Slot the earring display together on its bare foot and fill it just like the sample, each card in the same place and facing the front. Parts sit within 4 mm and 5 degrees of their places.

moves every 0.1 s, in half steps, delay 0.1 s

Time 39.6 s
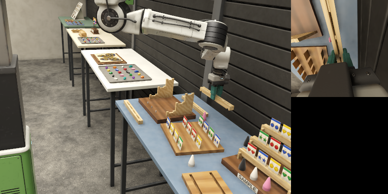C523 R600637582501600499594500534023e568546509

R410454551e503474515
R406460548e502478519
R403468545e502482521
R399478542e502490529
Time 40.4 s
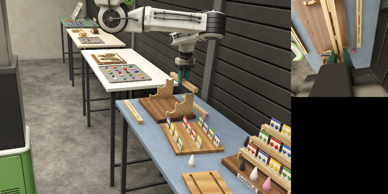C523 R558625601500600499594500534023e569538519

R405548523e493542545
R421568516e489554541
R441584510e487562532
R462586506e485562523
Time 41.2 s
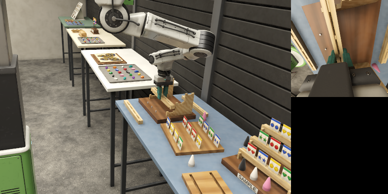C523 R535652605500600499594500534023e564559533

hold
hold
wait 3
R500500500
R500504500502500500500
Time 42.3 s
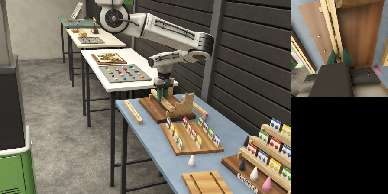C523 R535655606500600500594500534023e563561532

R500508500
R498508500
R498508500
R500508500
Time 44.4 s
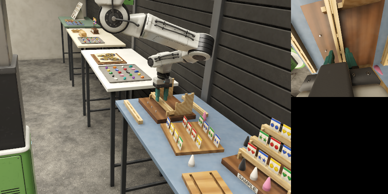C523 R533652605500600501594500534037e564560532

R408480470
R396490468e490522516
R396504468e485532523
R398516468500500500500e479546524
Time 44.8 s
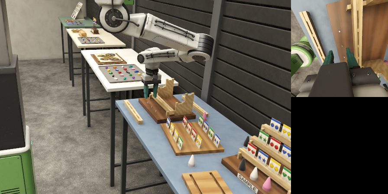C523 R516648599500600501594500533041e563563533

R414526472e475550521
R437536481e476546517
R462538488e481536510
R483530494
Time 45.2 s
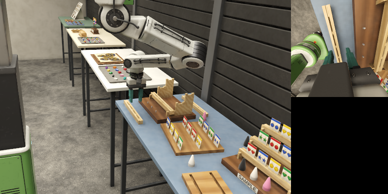C523 R497654594500600501594499533041e558573537

R496516499
hold
hold
R500500498
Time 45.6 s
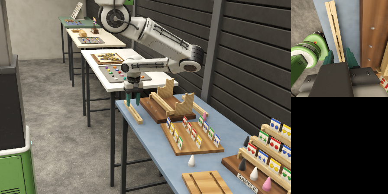C523 R495658593500600501594500533041e556576538

hold
R500500500
hold
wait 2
R500512500
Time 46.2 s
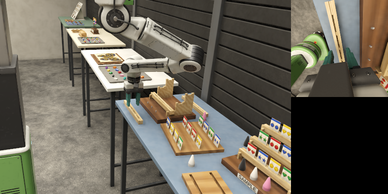C523 R495658593500600501594500533041e557576538

R500526500
R500540500
R500544500
R500536500
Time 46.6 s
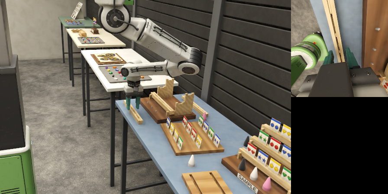C523 R495665593500600501594500533041e555578537

R498522500
hold
R500502500
R500500500500500500460
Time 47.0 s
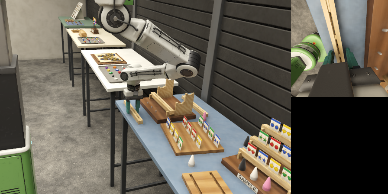C523 R495669593500600501594500533041e554581537

R500498500500500500460
R500498500500500500460
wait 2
R500500500500502500463
hold
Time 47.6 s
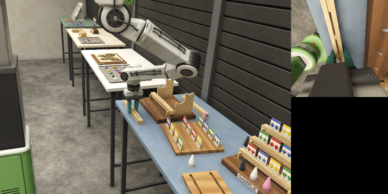C523 R495669593500600501594500533024e554581537

R500500500500500500500
R500498500
R500486500
R506472501e509480504
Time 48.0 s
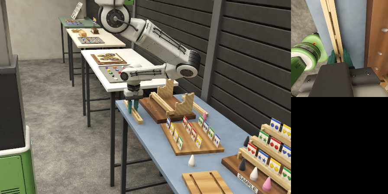C523 R495668593500600501594500533023e554581537

R525452507e520460502
R544438515
R565432520
R579434525
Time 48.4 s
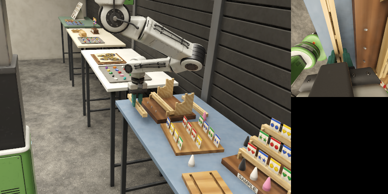C523 R502658595500600501594500533023e558574537

R586440528
R590446529e525432487
R594450530
R593456532500498500500
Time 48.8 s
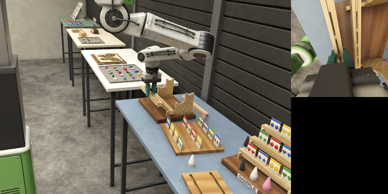C523 R524644602500600501594500533023e565556532

R596464530
R592474530
R577492524e503480505
R557510518500500498500
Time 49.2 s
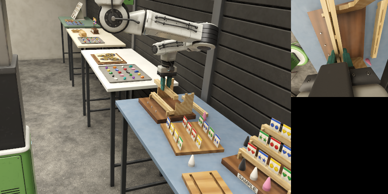C523 R541639608500600500594500534023e566551531

R530518510
R509516504
R500510500
R500502500
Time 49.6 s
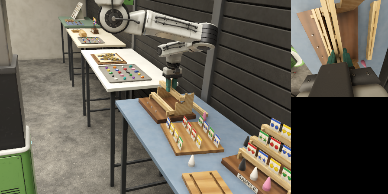C523 R547642610500600501594500534023e566551532

hold
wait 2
R500502500
R500506500500500502500
R500508500
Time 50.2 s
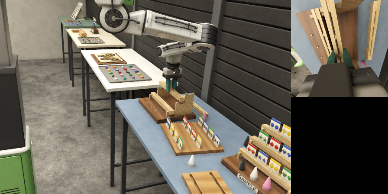C523 R547643610500600501594500534023e566552532

R500508500
R498510500
R498510500
R500510500
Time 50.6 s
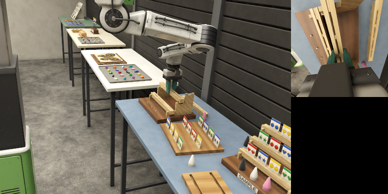C523 R547644610500600500594500534023e566553532

R500508500
R500508500
R500508500
R500506500
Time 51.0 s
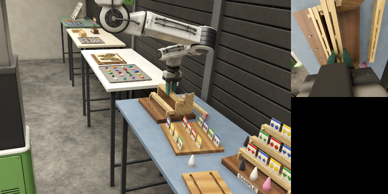C523 R547647610499600500594500534023e565555533

R500504500
R500504500
hold
hold
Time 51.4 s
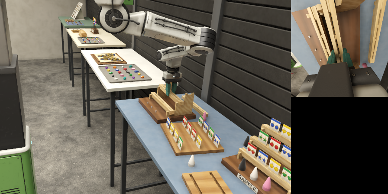C523 R547648610500600500594500534023e565555533

R500500500
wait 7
R500500500500500500514
hold
hold
hold
hold
hold
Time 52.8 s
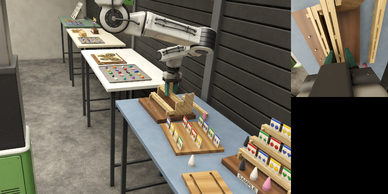C523 R547648610500600500594500534037e565555533

R498496500
R498488500
R502476498
R506458499
R514446503500500500504
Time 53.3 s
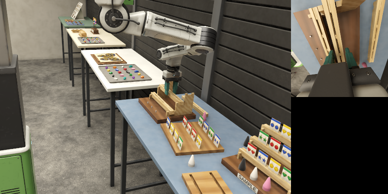C523 R547644610500600500594500534037e566552532

R532456511
R556476516e503478507
R575504522e498492518
R584524526e494508527
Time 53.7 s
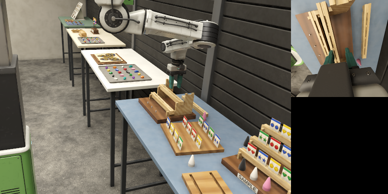C523 R554637612500600500594500534039e567548532

R586540526
R583548526500500498500
R577554522
R567556520
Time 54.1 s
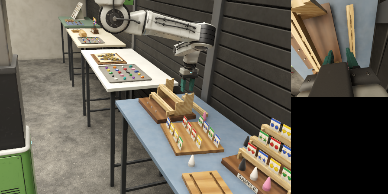C523 R572645618499600500594501534041e565553538

R550552515
R533544509e483526531
R518532504
R506518501
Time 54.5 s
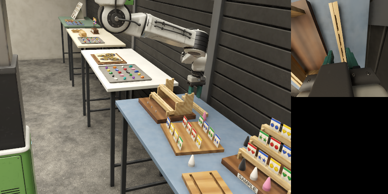C523 R584656621499600500594500534041e560560546

R500508500
hold
hold
hold
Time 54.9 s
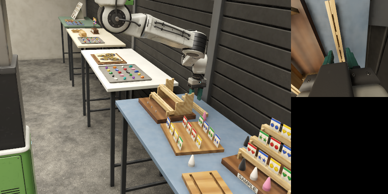C523 R585658621500600500594500534041e559562547

hold
R500512500
R500526500
R500538502
R500544500
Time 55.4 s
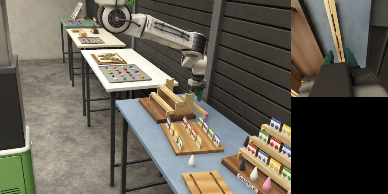C523 R585661621500600500594500534041e558564548

R500536500
R500522500
hold
R498502500
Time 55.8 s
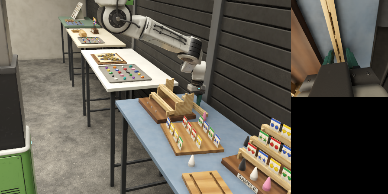C523 R585669621500600500594500534041e555569551

R498500500500502500460
R500500500500502500460
R500498500500500500460
hold
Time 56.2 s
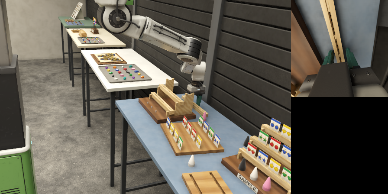C523 R585669621500600500594500533041e555569551

R500498498500500500460
hold
R500500500
hold
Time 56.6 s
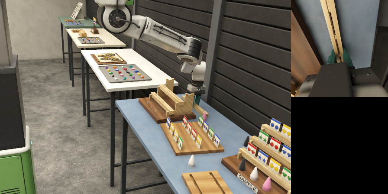C523 R585669621500600500594500533023e555569551

R498498500
R498488500e507486504
R500474500e511478496
R500450500e520468484
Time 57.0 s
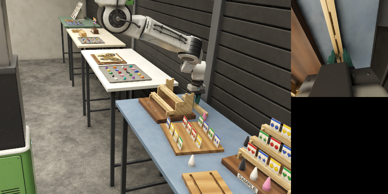C523 R584667621500600500594500533023e556568551

R498428498e527456477
R492410498e529444469
R484400497e529440471
R477400493e525438467
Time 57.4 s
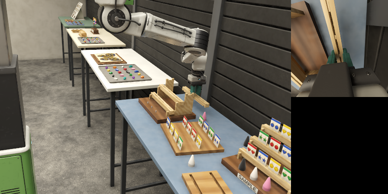C523 R583651621500600500594499533023e561559546

R470402490e523438470
R454410486
R440422485
R428448481
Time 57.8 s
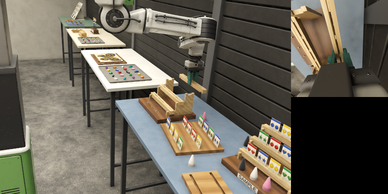C523 R575631619501600501594499533023e566546538

R423472480e506480481
R432502482e503494486
R453520488e500506498
R475524493e499514504
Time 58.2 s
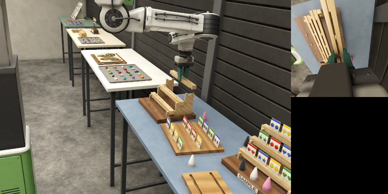C523 R560628615500600500594500533023e567542533

R490518498
R498508500
hold
R500500500
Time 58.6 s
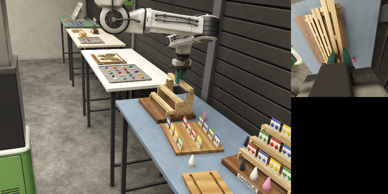C523 R559631614500600500594500533023e567543533

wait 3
R500500500500498500500
R500504500
R500508500
R500510500
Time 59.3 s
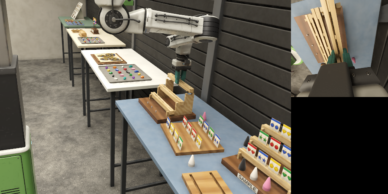C523 R559632614500600500594500534023e567544533

R500510500
R500510500
R500508500
R500508498
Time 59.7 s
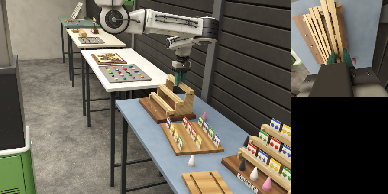C523 R559634614500600500594500534023e567545534

R500508498
R500508500
R500510502
R500506500
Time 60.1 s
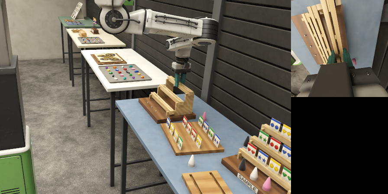C523 R559636614500600500594500534023e567547534

R500504500
hold
hold
R500500500
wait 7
R500498500500500500515
R500500500
hold
hold
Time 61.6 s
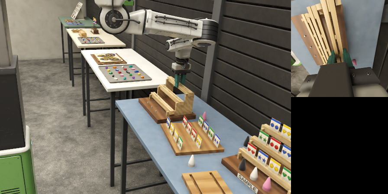C523 R559636614500600500594500534023e567547534

hold
hold
hold
R500492500
R500482498
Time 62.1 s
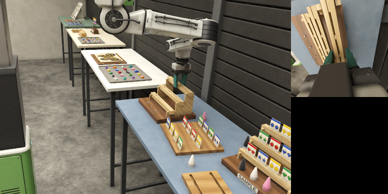C523 R559636614500600500594500534038e567547534

R503468495
R508456491498502500508
R525456477498506500500
R548468457500512500500e508474451
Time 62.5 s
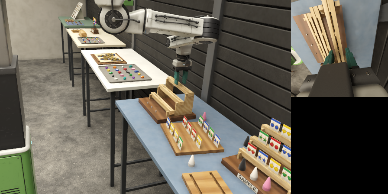C523 R560630613500600500594500533038e567544532

R564484438500516502500e507482436
R572496429500514502500e505486436
R573506425500514500500
R573510423500514500500
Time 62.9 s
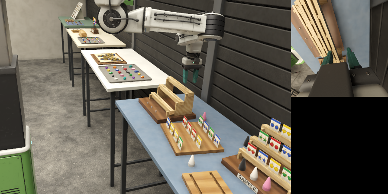C523 R572626602499600500597501524046e569539520

R571512423500512500500
R568518420500512500500e495502444
R566520420500512498500e493502445
R566520420500510498500e492506449
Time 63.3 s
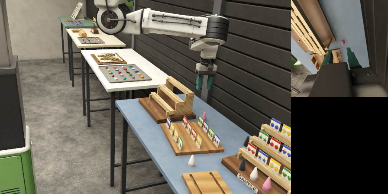C523 R590629583499600500599501513046e568540503

R562524417500510500500e491510453
R560524417498510500500e489512455
R558524416498510500500e488512459
R557528416500512500500e488516461
